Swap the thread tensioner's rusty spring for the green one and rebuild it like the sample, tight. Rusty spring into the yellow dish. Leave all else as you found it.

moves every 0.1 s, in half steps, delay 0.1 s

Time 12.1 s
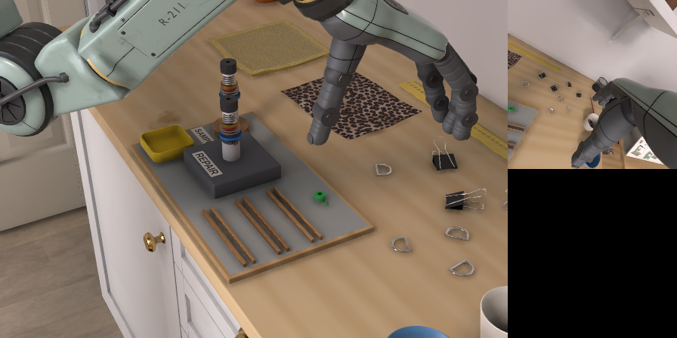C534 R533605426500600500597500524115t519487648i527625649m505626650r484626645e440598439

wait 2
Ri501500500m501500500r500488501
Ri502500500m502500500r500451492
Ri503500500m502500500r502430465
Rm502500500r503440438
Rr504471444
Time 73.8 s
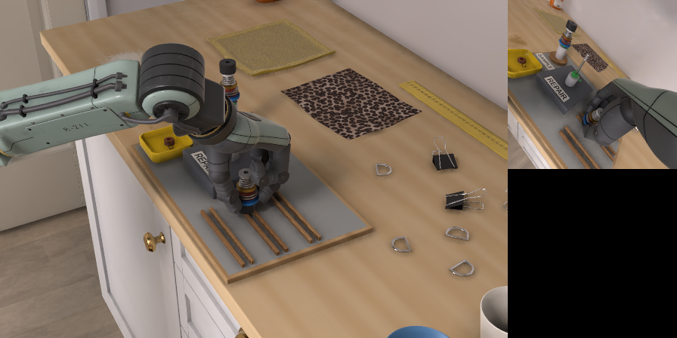C534 R496660470500600500570500571026t520536648i531581650m508579649r486549576e395621460

Rt501508498r500501497
Rr500501497
R500496500
R500488500r500501497
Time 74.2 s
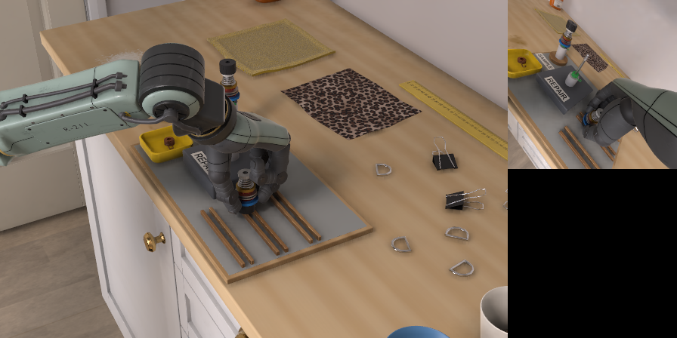C534 R496660470500600500570500571025t519535648i530580650m508578649r486549572e395621460

R501472502
R501454502
R500438500m500498499r500501498
R500424500
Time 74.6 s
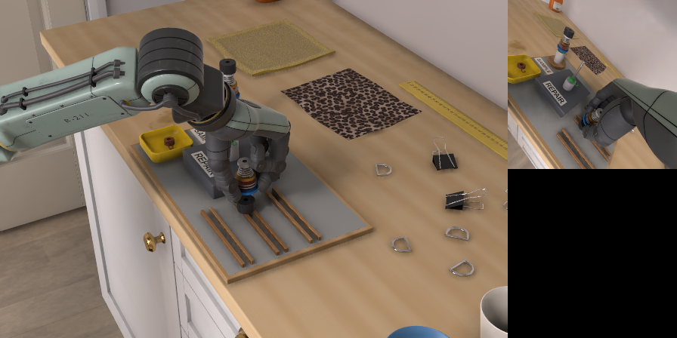C534 R496654471501600500570499571025t519535648i530580650m508578649r486550569e397621460

R499418504
R496418514
R493432534
R486454560
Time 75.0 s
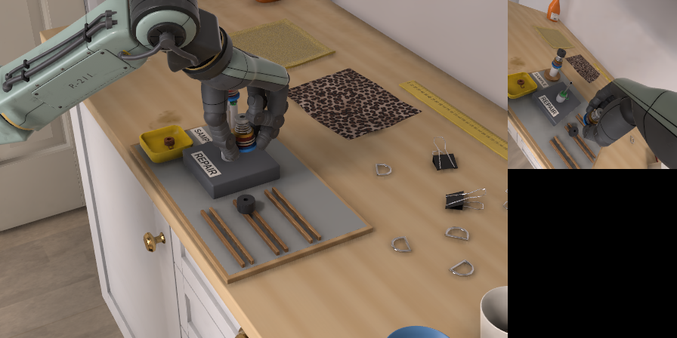C534 R495636472501600500570499571025t519535648i530580650m508578649r486551567e403620459

R482474576
R482490582
R483504575501500502500
R486514560
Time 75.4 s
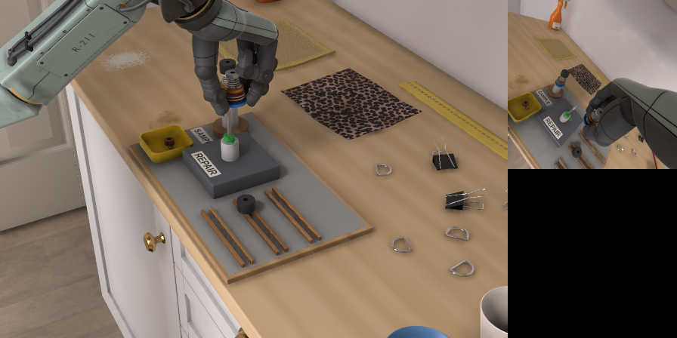C534 R492629487501600500570500571025t519535648i530580650m508578649r486551567e402620463

R490518539
R495518516
R499514503
R499510498
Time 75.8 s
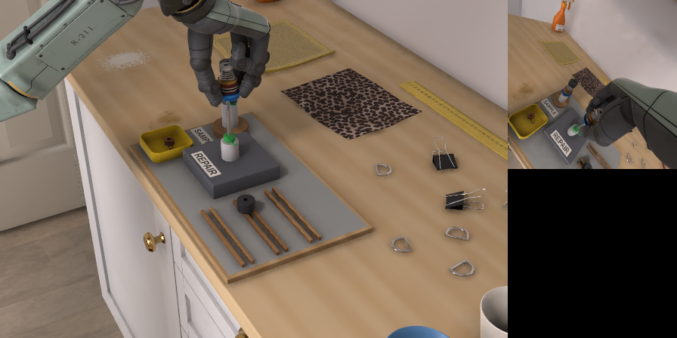C534 R490633496500600500570500571025t519535648i530580650m508578649r486551567e399620465

hold
hold
R501500502
hold
hold
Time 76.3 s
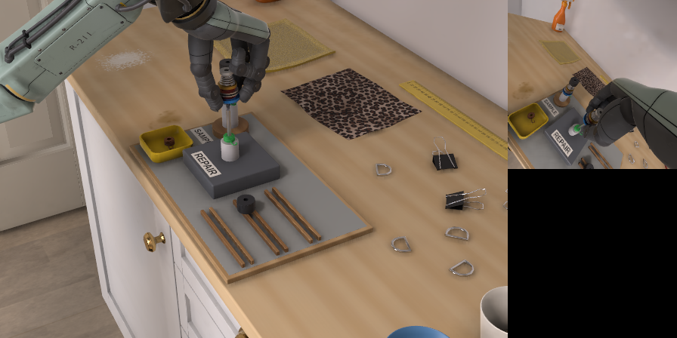C534 R490634497500600500570500571025t519535648i530580650m508578649r486551567e398621465

R499504498504500499500
R499506498506500500500
R499508498504500501500
R499506498
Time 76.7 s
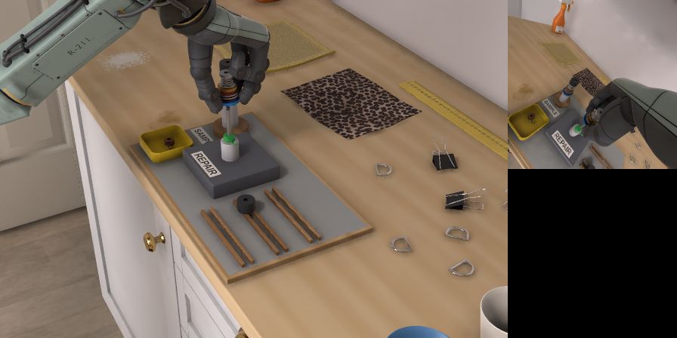C534 R490635496500600503570498571025t519535648i530580650m508578649r486551567e397621465

R500504500
hold
R500500500
hold
R500502500
R500508500
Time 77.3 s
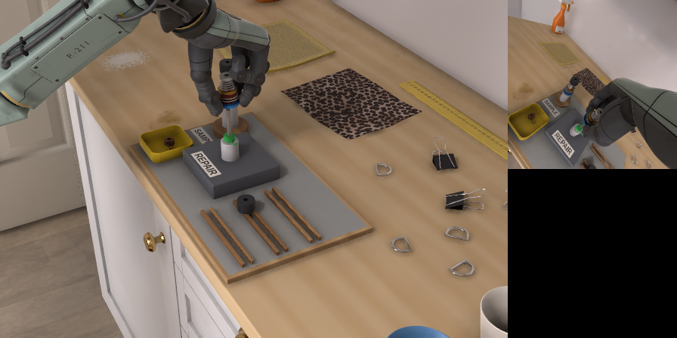C534 R490636496500600503570498571025t519535648i530580650m508578649r486551567e397621465

R500516500
R500516500
R500512500
hold
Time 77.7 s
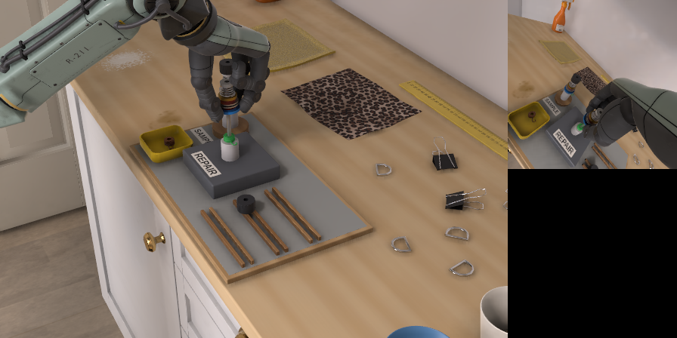C534 R490639496500600503570498571025t519535648i530580650m508578649r486551567e396621465

hold
hold
R497502499
R497500499
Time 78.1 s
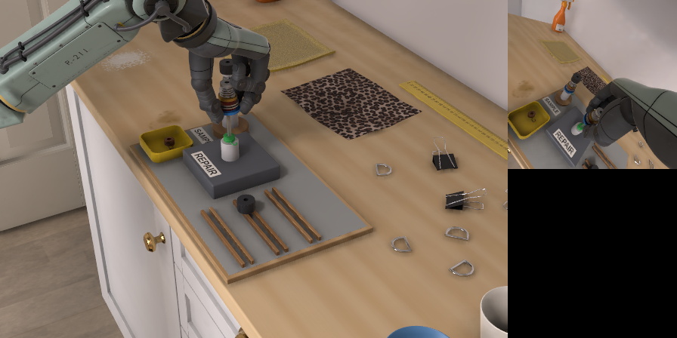C534 R490639496500600503570498571025t519535648i530580650m508578649r486551567e395621465

R499500498
R504498499
R504498501
R503498503
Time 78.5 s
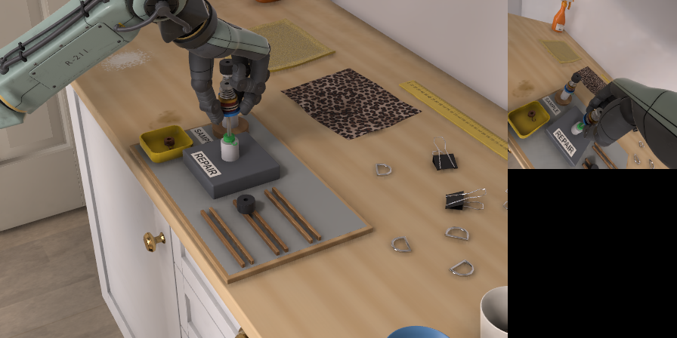C534 R490639496500600503570498571025t520535648i530580650m508578649r486551567e395621465

R501498504
R499500504
R497500503
R496500501
